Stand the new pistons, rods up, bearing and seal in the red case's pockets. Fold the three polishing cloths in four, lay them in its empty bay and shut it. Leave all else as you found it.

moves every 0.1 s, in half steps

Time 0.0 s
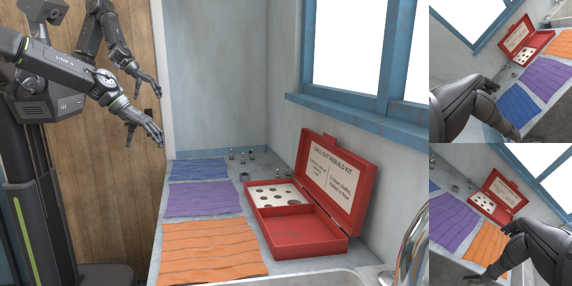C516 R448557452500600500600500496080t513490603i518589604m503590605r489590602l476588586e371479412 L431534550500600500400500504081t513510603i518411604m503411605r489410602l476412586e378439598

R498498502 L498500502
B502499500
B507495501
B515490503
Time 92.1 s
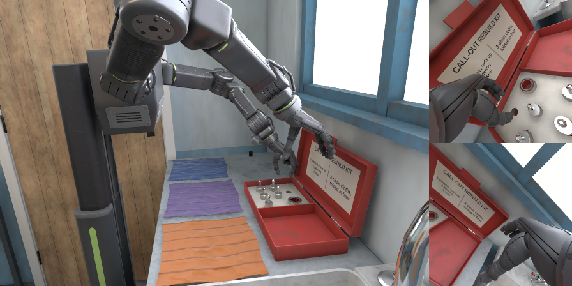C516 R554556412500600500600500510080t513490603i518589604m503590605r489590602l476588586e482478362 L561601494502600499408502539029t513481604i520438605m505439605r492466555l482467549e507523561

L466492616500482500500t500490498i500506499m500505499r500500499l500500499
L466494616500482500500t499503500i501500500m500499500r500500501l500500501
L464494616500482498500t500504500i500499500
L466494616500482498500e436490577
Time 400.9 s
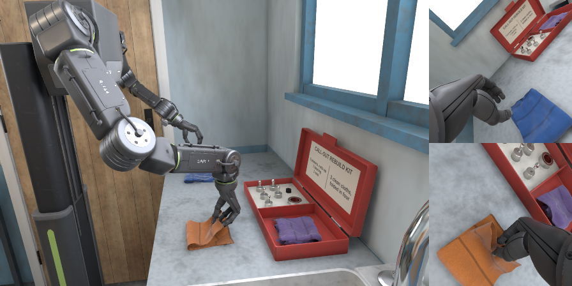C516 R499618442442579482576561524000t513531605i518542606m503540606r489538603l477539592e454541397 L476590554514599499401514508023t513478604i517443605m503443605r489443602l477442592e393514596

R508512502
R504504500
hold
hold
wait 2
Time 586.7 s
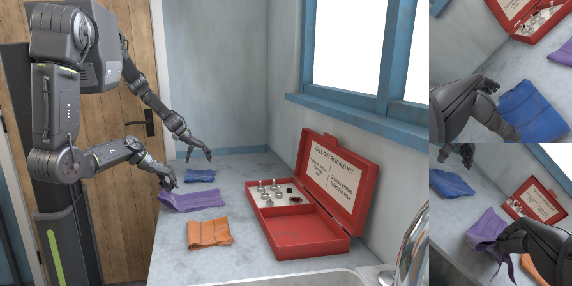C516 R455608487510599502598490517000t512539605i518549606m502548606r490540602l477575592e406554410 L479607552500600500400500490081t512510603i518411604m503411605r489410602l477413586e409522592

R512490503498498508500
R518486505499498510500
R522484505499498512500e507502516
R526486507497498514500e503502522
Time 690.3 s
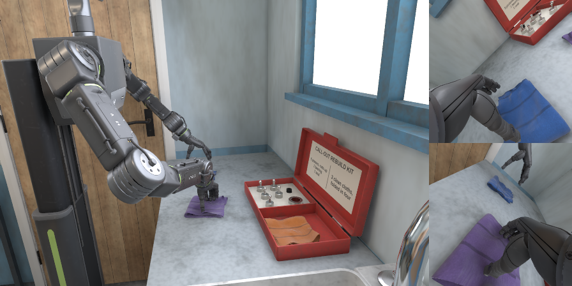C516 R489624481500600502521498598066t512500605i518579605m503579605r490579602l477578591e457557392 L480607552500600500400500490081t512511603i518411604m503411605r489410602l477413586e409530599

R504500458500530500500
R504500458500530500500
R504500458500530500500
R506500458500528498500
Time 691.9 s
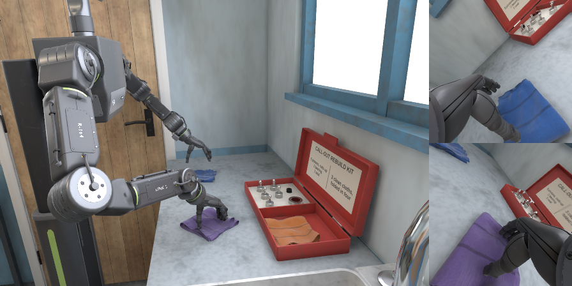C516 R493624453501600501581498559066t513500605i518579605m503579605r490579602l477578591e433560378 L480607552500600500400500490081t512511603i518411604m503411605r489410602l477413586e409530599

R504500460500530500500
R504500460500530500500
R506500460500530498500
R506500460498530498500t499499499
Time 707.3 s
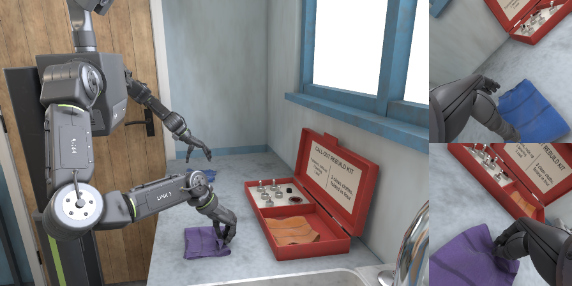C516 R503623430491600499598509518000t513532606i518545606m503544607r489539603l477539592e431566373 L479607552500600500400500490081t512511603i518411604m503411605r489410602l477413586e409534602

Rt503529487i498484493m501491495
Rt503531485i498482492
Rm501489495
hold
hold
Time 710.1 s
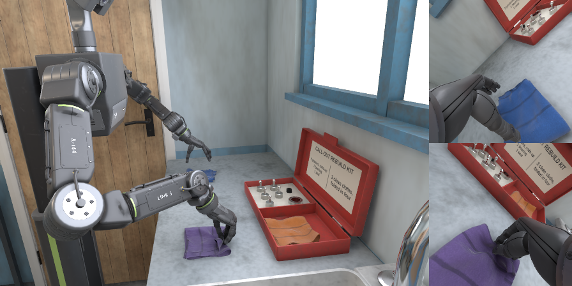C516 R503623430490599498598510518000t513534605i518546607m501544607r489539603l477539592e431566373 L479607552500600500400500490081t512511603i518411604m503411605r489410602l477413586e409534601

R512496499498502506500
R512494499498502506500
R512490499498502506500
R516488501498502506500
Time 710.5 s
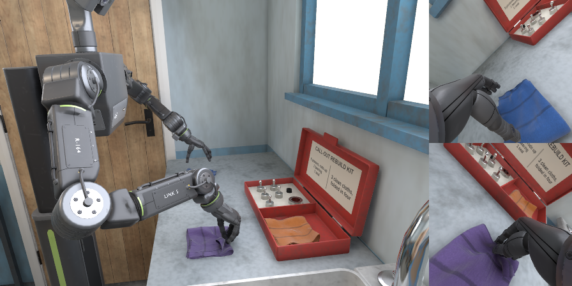C516 R505623430486599497598514517000t514535605i518546607m501543607r489539602l477539592e434567375 L480607552500600500400500490081t512511603i518411604m503411605r489410602l477413586e409534602

R518488501498502508500
R522486501498502508500
R522486501500502508500
R522486501500504508500
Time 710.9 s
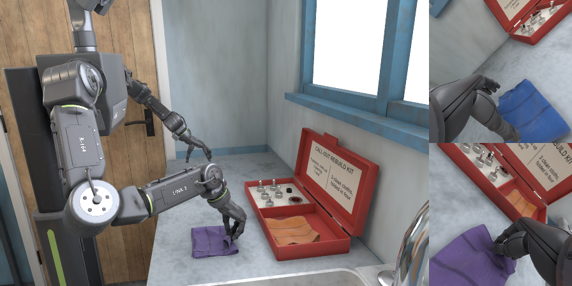C516 R509621430481598497597519515000t514535605i518546607m501542606r489539602l477539592e439567377 L480607552500600500400500490081t512511603i518411604m503411605r489410602l477413586e409534602

R520484501498504508500
R520486499498504508500m503491495
R522484499498502508500
R522486501498502508500
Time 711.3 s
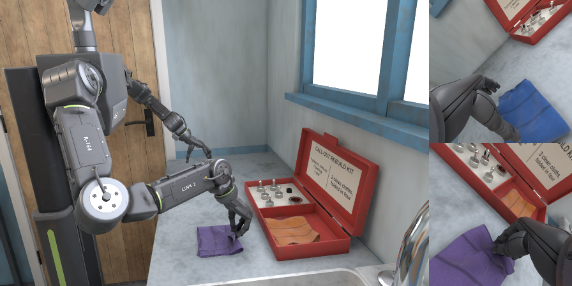C516 R512618430476597497596524513000t514536605i518547607m503542606r489539602l477539592e443567379 L480607552500600500400500490081t512511603i518411604m503411605r489410602l477413586e409534602

R522486501498504508500e534490508
R520486501498504508500e534484504
R520486499e534482500
R520484499500502504500e532482502
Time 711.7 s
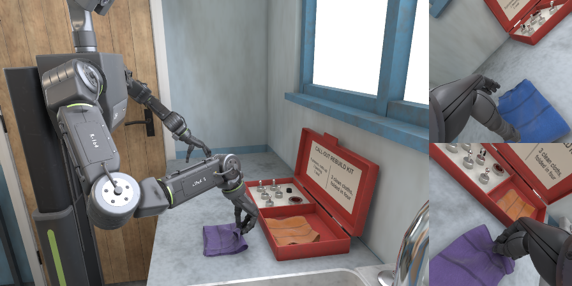C516 R516616431472596497595528511000t515536605i518547607m503542607r489539602l477539592e449565380 L480607552500600500400500490081t512511603i518411604m503411605r489410602l477413586e409534602

R520486499500502504500e530482502
R520486499500500504500e530482504
R520486499500500506500e530482504
R522486499e530484506
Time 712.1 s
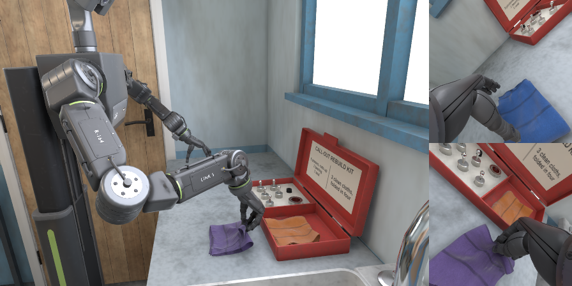C516 R520614431469595497594531511000t515536605i518547607m503542607r489539602l477539592e454562380 L480607552500600500400500490081t512511603i518411604m503411605r489410602l477413586e409534602

R520486499498502504500e530482506
R520486499498502504500e528482507
R518486499500502504500e526482505
hold
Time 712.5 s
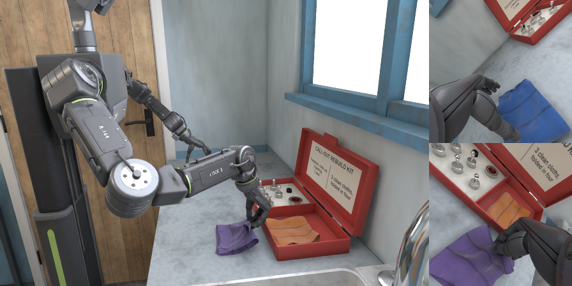C516 R523612431466594496594534510000t515536605i518547607m504542607r489539602l477539592e458558381 L480607552500600500400500490081t512511603i518411604m503411605r489410602l477413586e409534602

hold
hold
hold
R498498500
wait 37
R502494498
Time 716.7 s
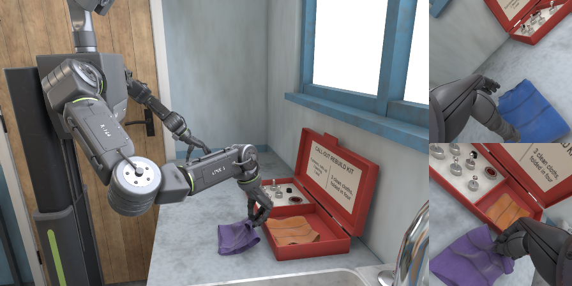C516 R524611431466594497593534510000t515536605i518547607m504542607r489539602l477539592e459558381 L480607552500600500400500490081t512511603i518411604m503411605r489410602l477413586e409534602

R504490498e510488497
R508486498500500498500e514484495
R508486500498500496500e514480493
R508486500e514482495
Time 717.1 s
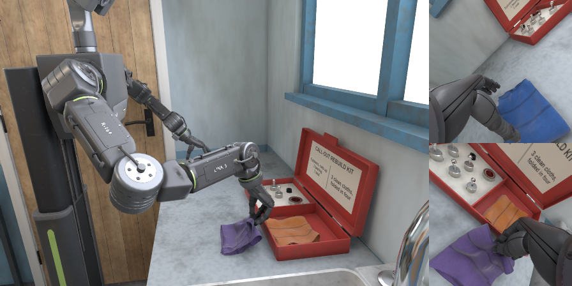C516 R525609431467594497594533510000t515536605i518547607m504542607r489539602l477539592e461556380 L480607552500600500400500490081t512511603i518411604m503411605r489410602l477413586e409534602

R508486500500502496500e512482495
R510486499e512484497
R512486499e512484497
R514488499500500498500e516484501
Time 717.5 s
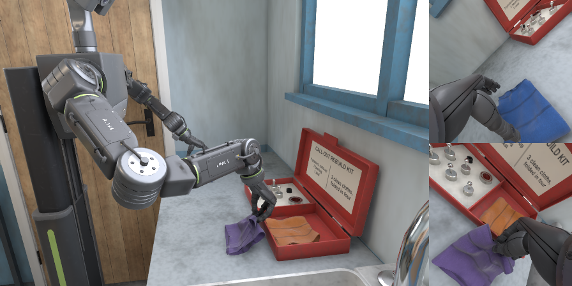C516 R527607431468595497594532509000t515536605i518547607m504542607r489539602l477539592e463553379 L480607552500600500400500490081t512511603i518411604m503411605r489410602l477413586e409534602

R518490499500500496500e516484503
R520492501e518484505
R522496501e518486507
R524498501
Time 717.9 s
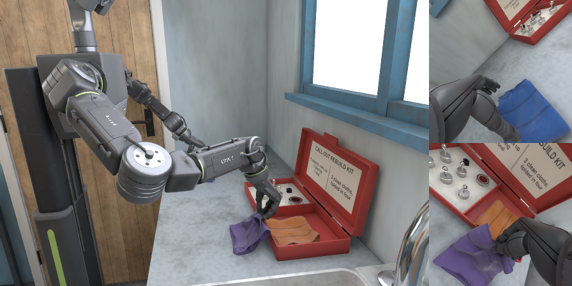C516 R531606431470595497595531509000t515536605i518547607m504542607r489539602l477539592e465550380 L480607552500600500400500490081t512511603i518411604m503411605r489410602l477413586e409534602

R524496501500500498500
R524498501
R522498501500500496500
R522498501
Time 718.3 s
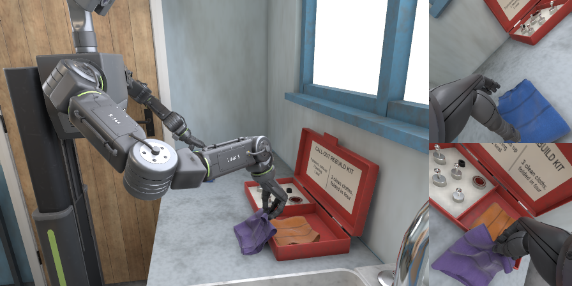C516 R535606431470595496595530509000t515536605i518547607m504542607r489539602l477539592e468549382 L480607552500600500400500490081t512511603i518411604m503411605r489410602l477413586e409534602

R522498501502500496500
R524498501
R524500501
R522500501500500496500
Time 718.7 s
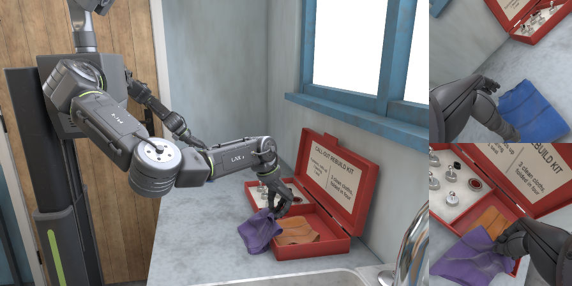C516 R540606431472596497595528509000t515536605i518547607m504542607r489539602l477539592e470549384 L480607552500600500400500490081t512511603i518411604m503411605r489410602l477413586e409534602

R520500503
R520502501500500496500
R520502501500500496500
R520502501500500496500
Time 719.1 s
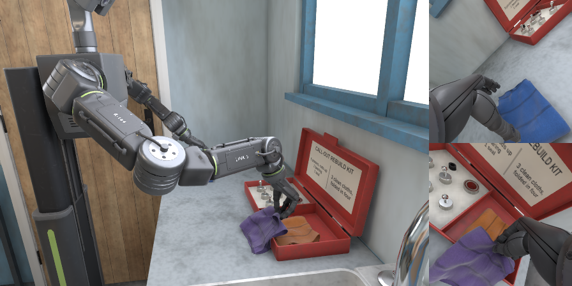C516 R544606432474596497596527509000t515536605i518547607m504542607r489539602l477539592e471550387 L480607552500600500400500490081t512511603i518411604m503411605r489410602l477413586e409534602

R520502501500500496500
R520502501500500496500
R520502501502500496500
R518502501502500496500
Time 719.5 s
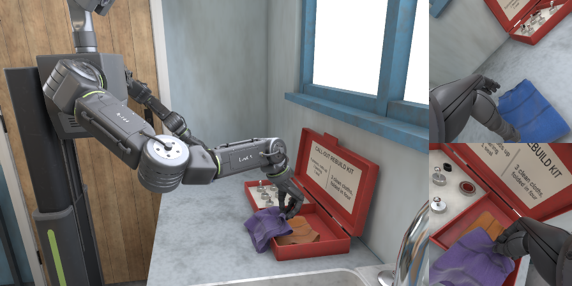C516 R548607432475597497596525509000t515536605i518547607m504542607r489539602l477539592e473550389 L480607552500600500400500490081t512511603i518411604m503411605r489410602l477413586e409534602

R518504501500500496500
R520504501500500496500
R520504501500500496500
R520502501500500496500
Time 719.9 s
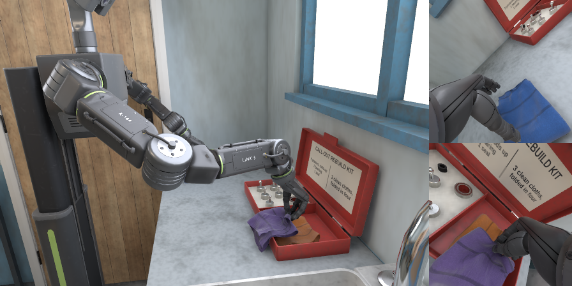C516 R551608432477597497597523509000t515536605i518547607m504542606r489539602l477539592e474550392 L480607552500600500400500490081t512511603i518411604m503411605r489410602l477413586e409534602

R520502501500500496500
R518502501502500496500
R518504501502500496500
R518504501
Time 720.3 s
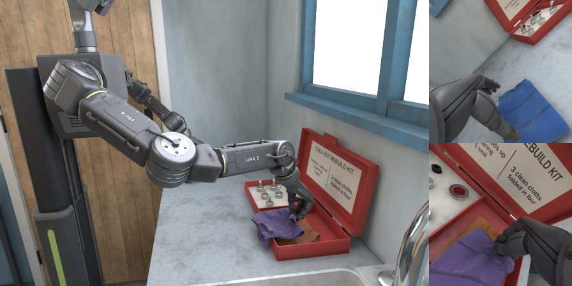C516 R555609433479598498597521510000t515536605i518547607m504542606r489539602l477539592e476549395 L480607552500600500400500490081t512511603i518411604m503411605r489410602l477413586e409534602

R516502499500500496500
R512500499
hold
hold
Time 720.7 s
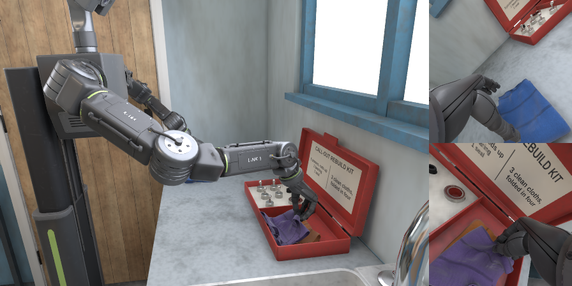C516 R558609433481598497598520510000t515536605i518547607m504542606r489539602l477539592e477549397 L480607552500600500400500490081t512511603i518411604m503411605r489410602l477413586e409534602

hold
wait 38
R502502500
R508504502
R512504501
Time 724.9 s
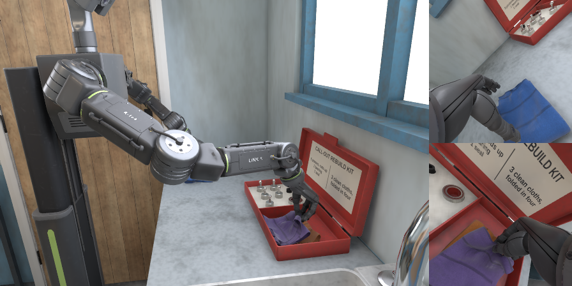C516 R558610433481598497598519510000t515536605i518547607m504542606r489539602l477539592e477549397 L480607552500600500400500490081t512511603i518411604m503411605r489410602l477413586e409534602

R514504501502502498500
R514504501
R512506501
R512506501500500498500
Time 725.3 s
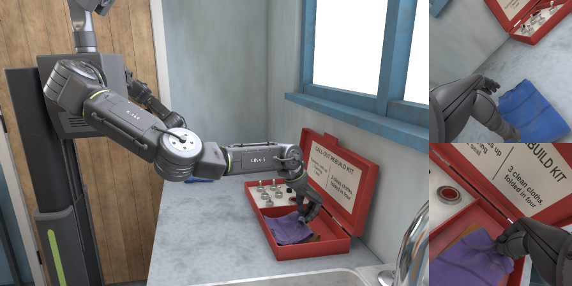C516 R561611433481598498598519509000t515536605i518547607m504542606r489539602l477539592e479549400 L480607552500600500400500490081t512511603i518411604m503411605r489410602l477413586e409534602

R512506501
R512506501500500496500
R512506501
R510506501
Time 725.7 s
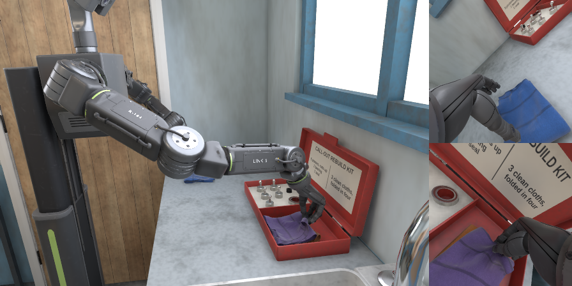C516 R564612434483598498598517509000t515536605i518547607m504542606r489539602l477539592e480549404 L480607552500600500400500490081t512511603i518411604m503411605r489410602l477413586e409534602

R510504499502500498500
R510506499
R510506499500500496500
R508506502500500496500
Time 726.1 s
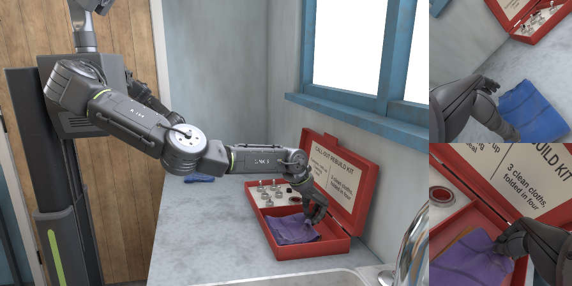C516 R566613434484599499598516509000t515536605i518547607m504542606r489539602l477539592e481548407 L480607552500600500400500490081t512511603i518411604m503411605r489410602l477413586e409534602

R508506502
R508508502
R508506500500500498500
R508506500500500496500
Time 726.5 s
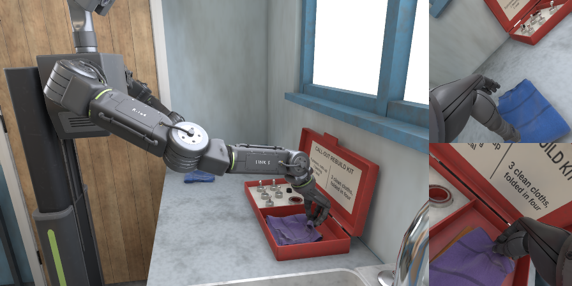C516 R568615434485599499598515509000t515536605i518547607m504542606r489539602l477539592e482548410 L480607552500600500400500490081t512511603i518411604m503411605r489410602l477413586e409534602

R508506502
hold
hold
hold
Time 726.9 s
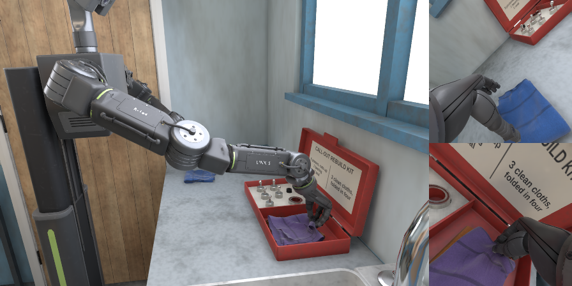C516 R569616434486599499599514509000t515536605i518547607m504542606r489539602l477539592e483547412 L480607552500600500400500490081t512511603i518411604m503411605r489410602l477413586e409534602

R498498498
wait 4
R498498498
Rt501523489i498483493m500495496r500503500l499503500
R500498498t499505496i500497498m500505498r500509501l498512501
R500498498t497487499i497507498m500514499r499517500l499519500
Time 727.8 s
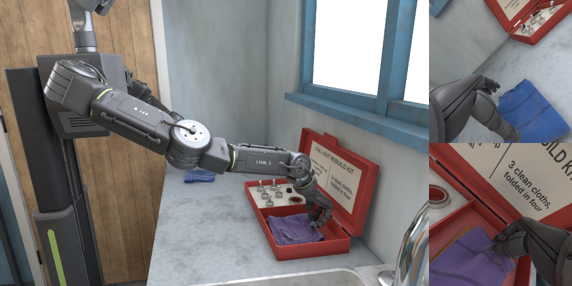C516 R569616434486599499599514509000t517535605i523547607m503543605r489542603l476543592e483547413 L480607552500600500400500490081t512511603i518411604m503411605r489410602l477413586e409534602

R500496498t495483500i495512499m500517500r500517500
R500496498t497482500i497514499m500514500
R500498498t499491500i499508500m500506500r501506499l501506500
R500498500502500498500t500498500m500501500l501504500
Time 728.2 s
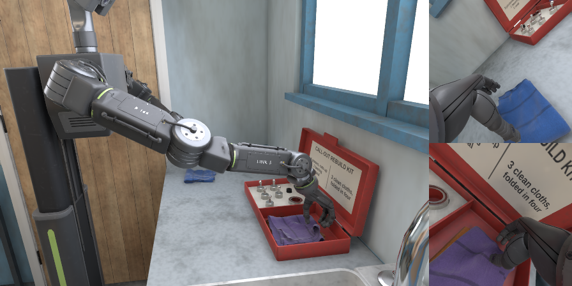C516 R570616434486599499599514509029t512518604i517560605m503561605r489559602l476559592e484547414 L480607552500600500400500490081t512511603i518411604m503411605r489410602l477413586e409534602

R500498500502500496500r500501500
R500496500
R500496498500500496500
R500496498500500496500
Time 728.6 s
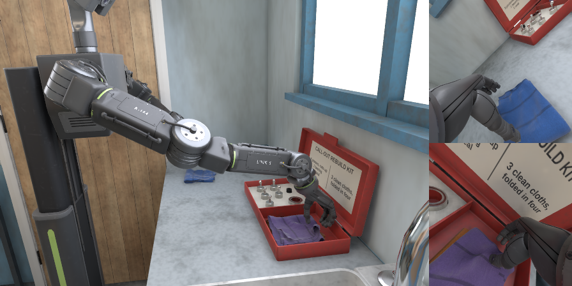C516 R571615434488599499599512509028t513519605i517560605m503560605r489560602l477562592e483547414 L480607552500600500400500490081t512511603i518411604m503411605r489410602l477413586e409534602

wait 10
R496498498
hold
hold
hold
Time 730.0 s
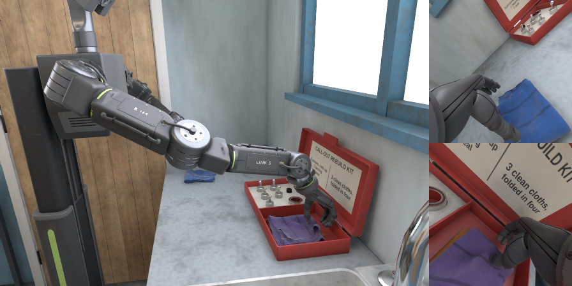C516 R571615434489599499599511509028t513519605i517560605m503560605r489560602l477562592e483547413 L480607552500600500400500490081t512511603i518411604m503411605r489410602l477413586e409534602

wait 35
R500496498502500494500
R502494500501498490500
R502492500501498488500
R502490502501498486500
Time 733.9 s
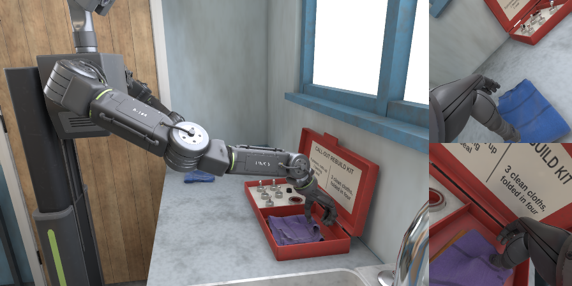C516 R572615434493600499599507510028t513519605i517560605m503560605r489560602l477562592e482548411 L480607552500600500400500490081t512511603i518411604m503411605r489410602l477413586e409534602

R502488500501500486500
R500488500501500486500
R498482500501500488500
R494478498501500488500
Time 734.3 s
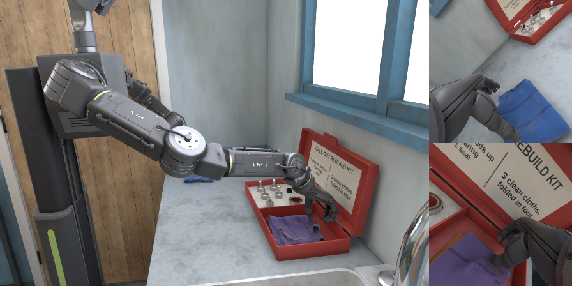C516 R572613435501600500599499510028t513519605i517560605m503560605r489560602l477562592e480550407 L480607552500600500400500490081t512511603i518411604m503411605r489410602l477413586e409534602

R490476501501500488500
R490476499501500488500
R490474501503500490500
R488476501503500490500
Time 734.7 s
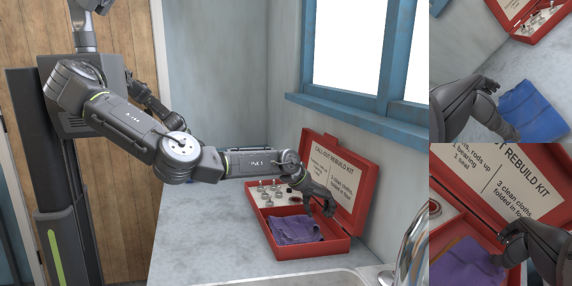C516 R571609435508600501599492510028t513519605i517560605m503560605r489560602l477562592e477551401 L480607552500600500400500490081t512511603i518411604m503411605r489410602l477413586e409534602

R486476499501500490500
R482474499502498492500
R476472497500496498500
R468470498500494504500
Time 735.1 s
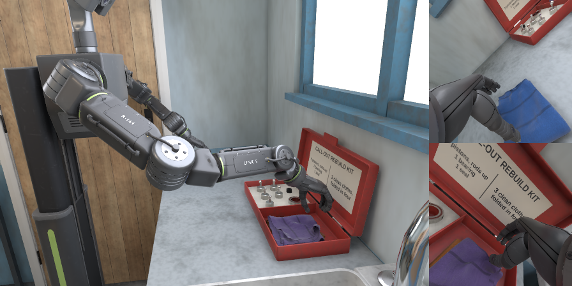C516 R569605435513599501599487511028t513519605i517560605m503560605r489560602l477562592e475552396 L480607552500600500400500490081t512511603i518411604m503411605r489410602l477413586e409534602

R460470496498492508500
R456470496499492510500
R454470496499492510500
R454470496499492510500
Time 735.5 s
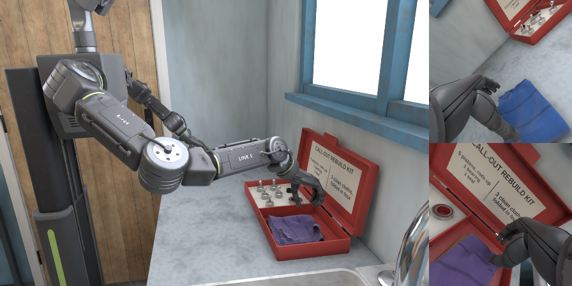C516 R562599434508600501599492515028t513519605i517560605m503560605r489560602l477562592e472551389 L480607552500600500400500490081t512511603i518411604m503411605r489410602l477413586e409534602

R460474496498494508500
R470480498500494508500
R482488497
hold
